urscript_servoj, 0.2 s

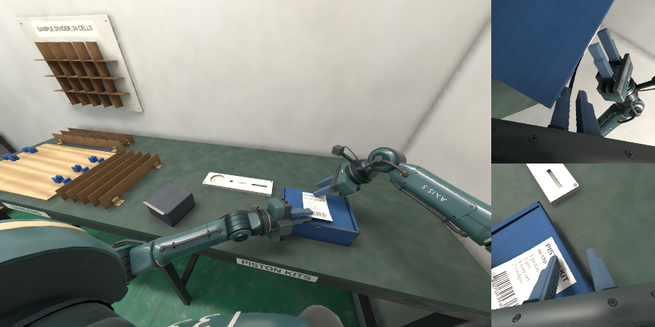R joints 71 27 -70 73 -88 66 -42, 585 -52 97, 14 57 -81, 98 -19 3, 39. L joints 20 31 -48 116 29 -22 -67, 459 -21 98, 60 -78 -15, 31 5 95, 10. Torso joints 405. Base. Head 22 36. Camera 111 33 499, 76 30 -58, 37 -93 0
servoj([1.2415, 0.4781, -1.2190, 1.2726, -1.5365, 1.1595, -0.7245]) # right
rq_move(165) # right
servoj([0.3478, 0.5495, -0.8436, 2.0248, 0.5018, -0.3862, -1.1607]) # left
rq_move(231) # left
set_torso([0.405])
set_base([0.000, 0.000, 0.0000])
set_head([0.3799, 0.6196])

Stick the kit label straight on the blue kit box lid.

servoj([1.2532, 0.4937, -1.2161, 1.3075, -1.5368, 1.1705, -0.6984]) # right
servoj([0.3147, 0.6316, -0.8178, 2.1018, 0.5188, -0.3794, -1.1419]) # left
set_base([0.000, 0.000, -0.0001])
